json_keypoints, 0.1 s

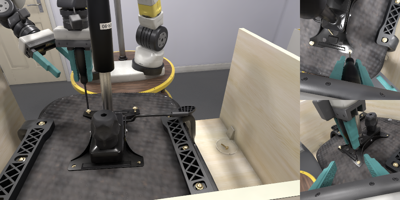R 434 -174 369, 47 68 -57, 82 -57 0, 74. L 495 -114 361, 6 -6 -100, -3 -100 6, 27. Camera 1071 21 645, -82 10 -56, 13 99 -2
{"right": {"points": [377.9, -255.0, 437.0, 395.5, -147.0, 368.8, 472.9, -200.8, 368.8]}, "left": {"points": [488.4, -106.0, 480.6, 494.6, -137.2, 362.5, 496.0, -89.9, 359.6]}}

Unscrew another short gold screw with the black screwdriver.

{"right": {"points": [377.9, -254.9, 437.2, 395.4, -146.9, 368.9, 472.8, -200.7, 368.8]}, "left": {"points": [488.5, -106.0, 480.9, 490.5, -122.5, 361.6, 500.0, -104.9, 361.0]}}
